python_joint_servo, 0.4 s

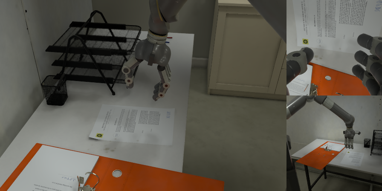R joints 83 51 -22 82 24 55 86, 26 -677 184, 16 -15 -98, -72 66 -22, 69, tips 0 -47 176, 30 45 178, 0 45 178, -30 45 178. Torso joints 824. Camera 526 38 752, -47 -68 -57, -82 58 -1
arm.servo_j([1.442, 0.897, -0.389, 1.432, 0.420, 0.966, 1.497])
arm.gripper.move(0.069)
arm.move_thumb(0.000, -0.047, 0.176)
arm.move_index(0.030, 0.045, 0.178)
arm.move_middle(0.000, 0.045, 0.178)
arm.move_ring(-0.030, 0.045, 0.178)
torso.move(0.824)

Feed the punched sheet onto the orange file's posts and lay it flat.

arm.servo_j([1.444, 0.892, -0.385, 1.435, 0.419, 0.961, 1.498])
arm.gripper.move(0.070)
arm.move_thumb(0.000, -0.048, 0.176)
arm.move_index(0.030, 0.046, 0.178)
arm.move_middle(0.000, 0.046, 0.178)
arm.move_ring(-0.030, 0.046, 0.178)
torso.move(0.818)
